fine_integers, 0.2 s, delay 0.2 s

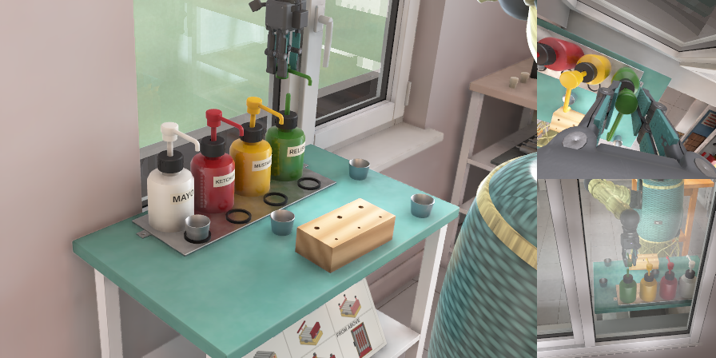R 901 -153 270, 1 0 -100, 31 -95 1, 30. Camera -298 719 751, 72 -51 -46, -56 -83 5
90084,-15325,27046,30972,4950,121,2982

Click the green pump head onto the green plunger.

89164,-15849,25848,30996,5019,74,2021
